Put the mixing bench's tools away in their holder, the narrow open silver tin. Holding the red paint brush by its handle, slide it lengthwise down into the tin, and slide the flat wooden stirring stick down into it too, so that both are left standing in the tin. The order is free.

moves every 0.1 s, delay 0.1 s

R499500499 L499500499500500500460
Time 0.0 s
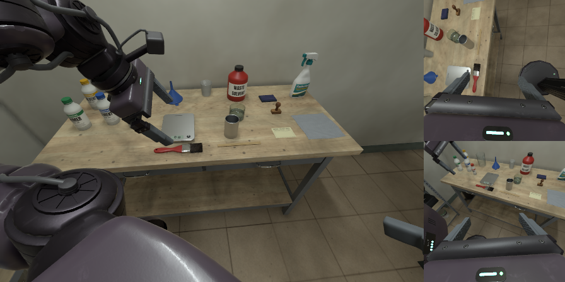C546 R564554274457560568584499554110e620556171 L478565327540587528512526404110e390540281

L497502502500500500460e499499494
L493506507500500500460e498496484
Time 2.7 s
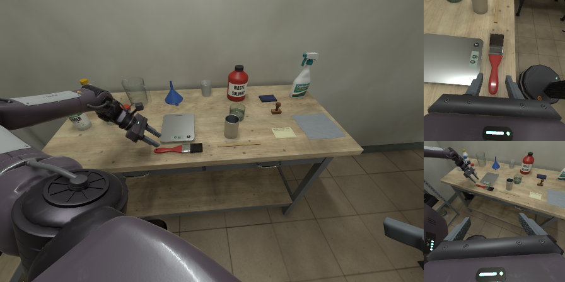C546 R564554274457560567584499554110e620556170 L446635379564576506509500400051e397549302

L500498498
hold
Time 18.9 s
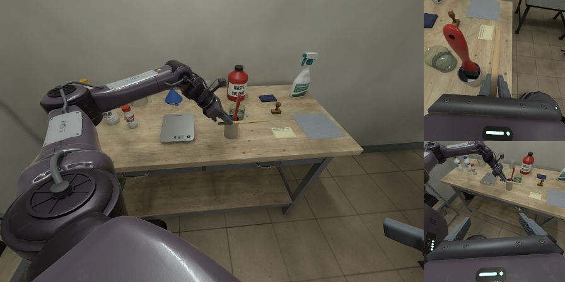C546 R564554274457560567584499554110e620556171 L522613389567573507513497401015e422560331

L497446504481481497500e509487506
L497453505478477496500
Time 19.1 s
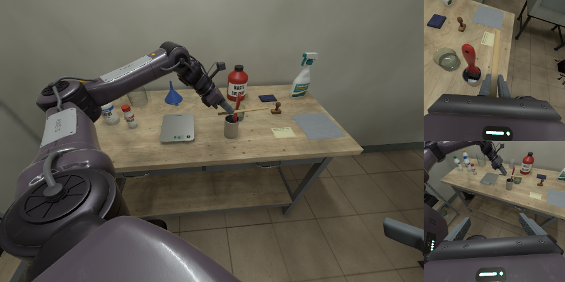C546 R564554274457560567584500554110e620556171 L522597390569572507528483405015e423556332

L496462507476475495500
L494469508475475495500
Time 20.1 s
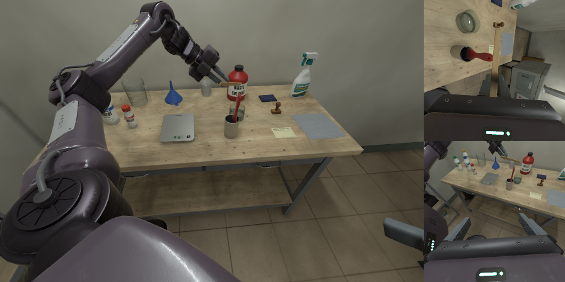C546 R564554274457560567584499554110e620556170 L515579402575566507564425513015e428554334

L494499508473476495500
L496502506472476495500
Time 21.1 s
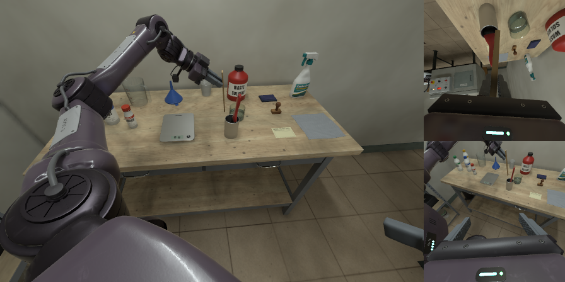C546 R564554274457560567584499554110e620556171 L512583407581559508498489599015e427559334

L500501498492494499500
hold
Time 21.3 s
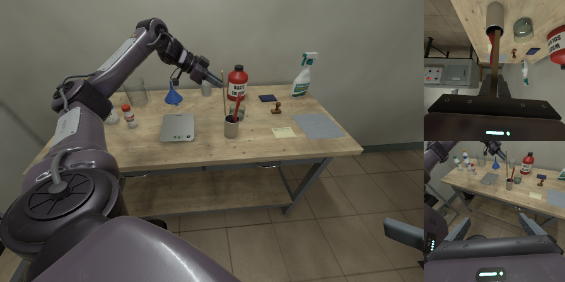C546 R564554274457560567584499554110e620556171 L512584407581558508491498600015e427559333

hold
hold
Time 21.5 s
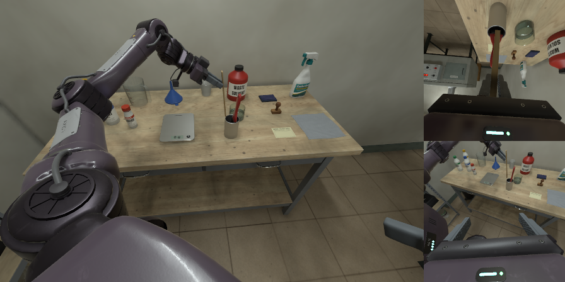C546 R564554274457560567584499554110e620556171 L512584407581558508491500600015e427559334

hold
hold
L500499497
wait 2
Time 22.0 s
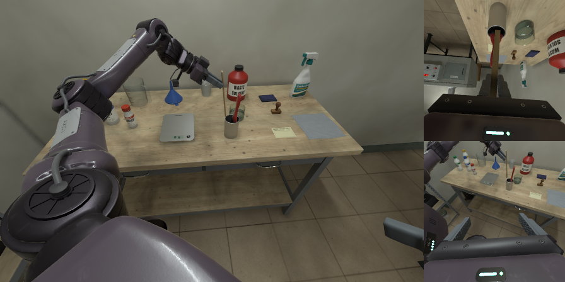C546 R564554274457560567584499554110e620556171 L512584407581558508491500600015e427559333

hold
L504499498
L507501498
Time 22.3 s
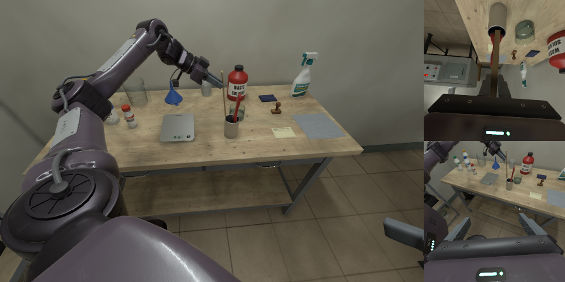C546 R564554274457560567584499554110e620556171 L512584406581558508491500600015e427559334

L508507498500501500500
L506513498499501499500
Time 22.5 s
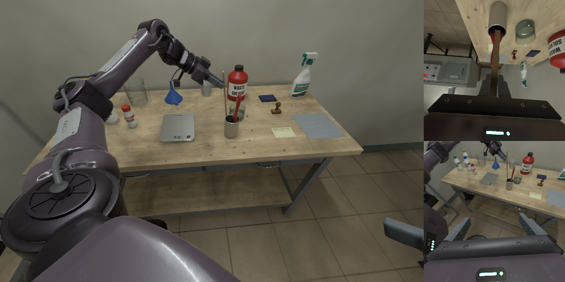C546 R564554274457560567584499554110e620556171 L514585406581558508491500600015e428560334

L504517498
L501519498
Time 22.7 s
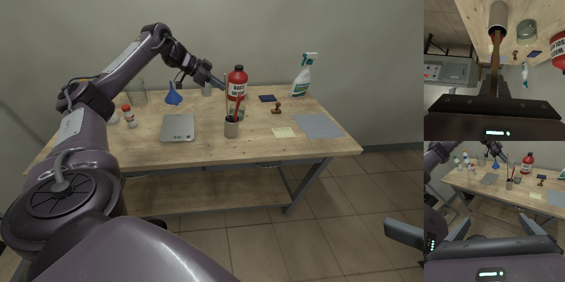C546 R564554274457560567584500554110e620556171 L515589406581558506491501600015e428561334

L500523498
L501528498
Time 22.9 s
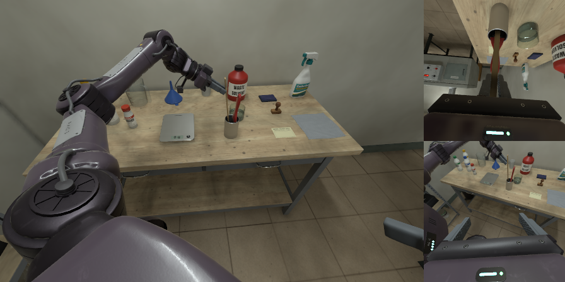C546 R564554274457560567584500554110e620556171 L515593406581558507491501600015e427563333

L502531498
L502531499
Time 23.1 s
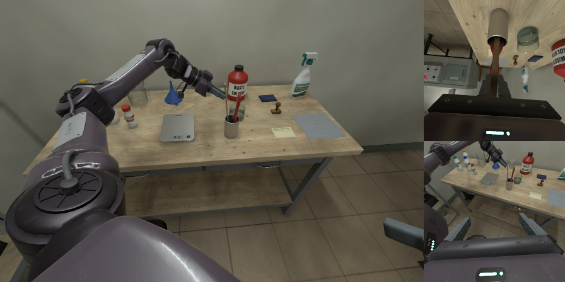C546 R564554274457560567584499554110e620556171 L516600406582558506492501600015e427565333

L501526499
L501520498
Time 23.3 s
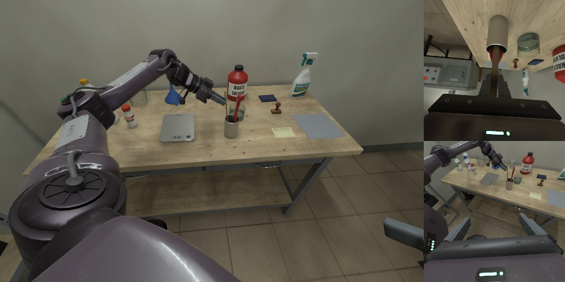C546 R564554274457560567584499554110e620556171 L516607407581558506492501600015e427567333

L500513498
L500508498
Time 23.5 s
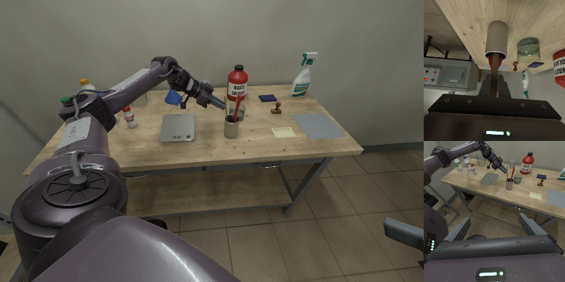C546 R564554274457560567584500554110e620556171 L516611407582558506492501600015e427568332

L500503498
hold
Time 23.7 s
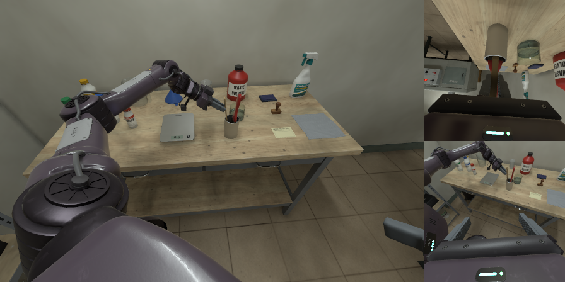C546 R564554274457560567584499554110e620556171 L516612407582557506492501600015e427568333

L500499498
hold
L500499498500500500535
hold
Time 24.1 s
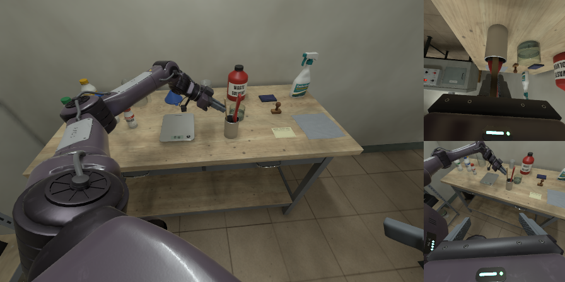C546 R564554274457560567584499554110e620556171 L516613407582558507491501600015e427568332

hold
hold
hold
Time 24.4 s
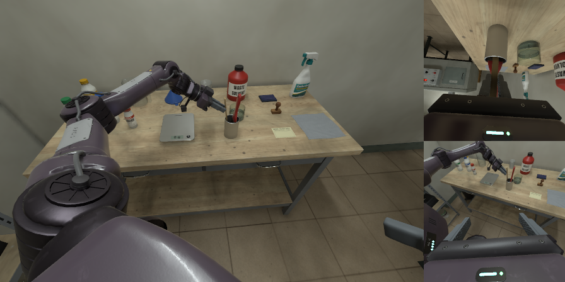C546 R564554274457560567584499554110e620556171 L516613407582558507491501600024e427568332

hold
hold
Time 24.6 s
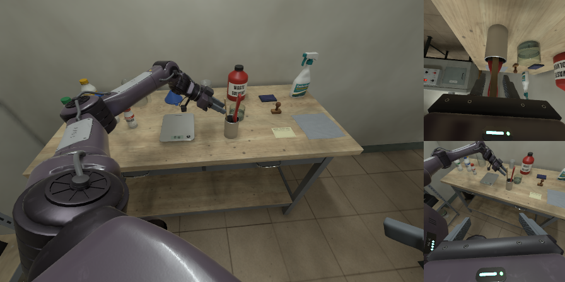C546 R564554274457560567584499554110e620556171 L516613407582558506491501600050e427568332

hold
L499499498
L496496498
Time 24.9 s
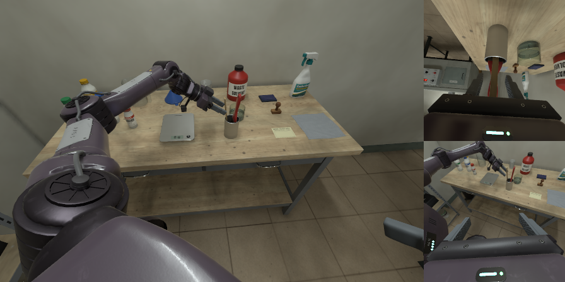C546 R564554274457560567584499554110e620556171 L516613407582558506491501600050e427568332

L491492498
L483486497
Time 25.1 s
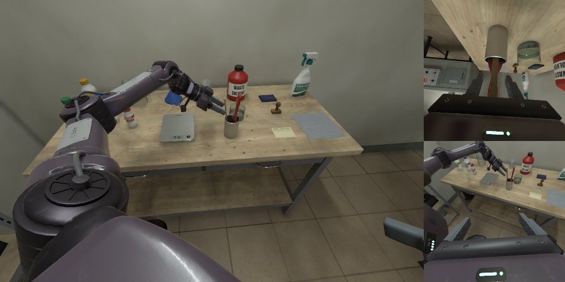C546 R564554274457560567584500554110e620556171 L515612407582558506491501600050e426567332

L476480496
L470473496
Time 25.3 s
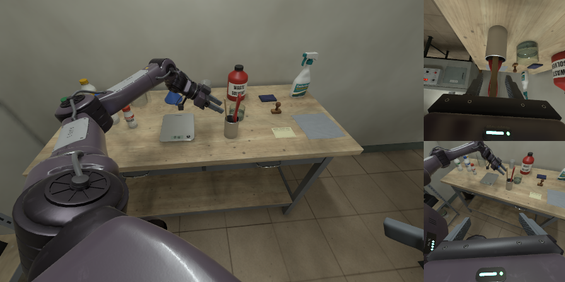C546 R564554274457560567584500554110e620556171 L511609406581558507491501600050e422565330

L468469495
L471469495
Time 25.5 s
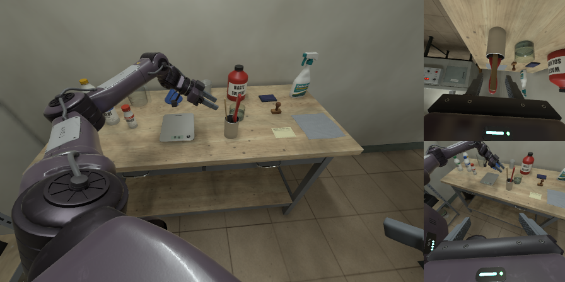C546 R564554274457560567584499554110e620556171 L504602406582558507491501600050e419563329

L478472496
L487479497
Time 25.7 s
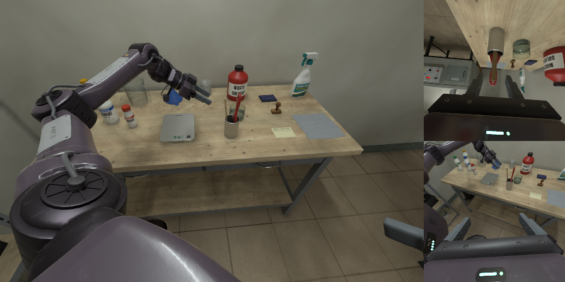C546 R564554274457560567584499554110e620556171 L498596405582557507491501600050e418561328

L493487498
L497494498
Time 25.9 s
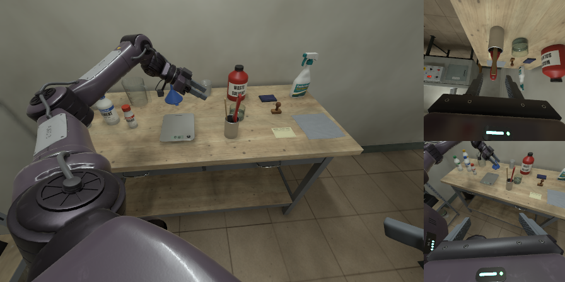C546 R564554274457560567584499554110e620556171 L495592405582557507491501600050e418560328

hold
hold
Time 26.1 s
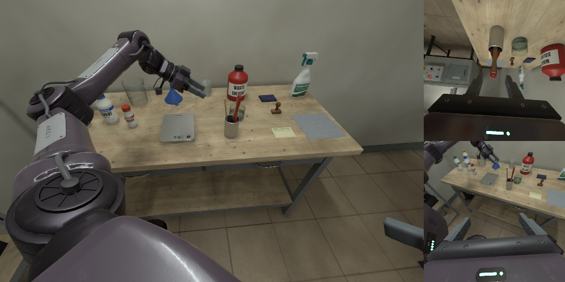C546 R564554274457560567584500554110e620556171 L495591405582558506491501600050e418560328

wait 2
L501499498
hold
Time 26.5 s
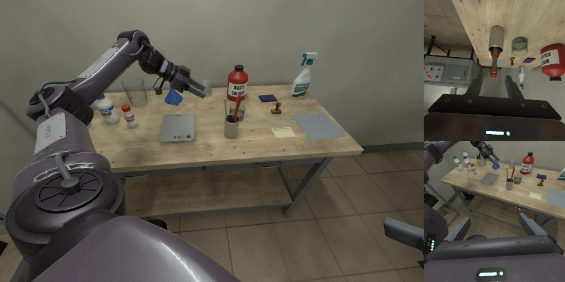C546 R564554274457560567584499554110e620556171 L495591405582558506491501600050e418560328

hold
hold
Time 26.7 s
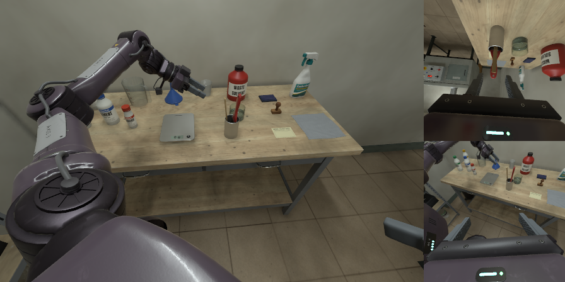C546 R564554274457560567584499554110e620556171 L495591405582558506491501600050e418560328

hold
hold
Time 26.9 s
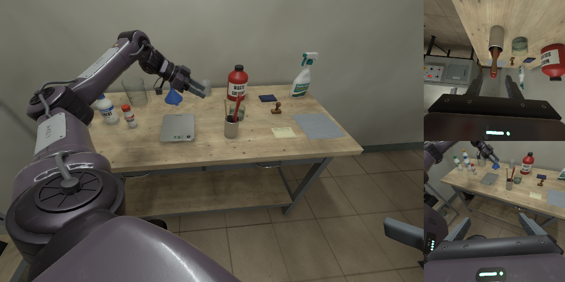C546 R564554274457560567584499554110e620556171 L495591405582558506491501600050e418560328

hold
hold
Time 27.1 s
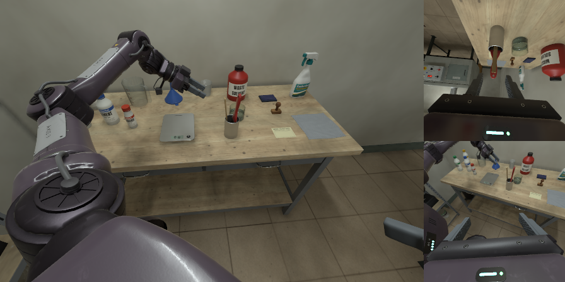C546 R564554274457560567584499554110e620556171 L495591405582558506491501600050e418560328

hold
hold
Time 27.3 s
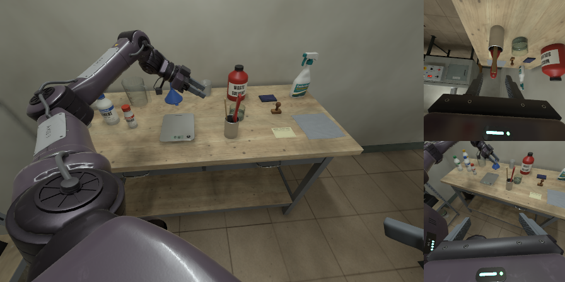C546 R564554274457560567584499554110e620556171 L495591405582558506491501600050e418560328

done
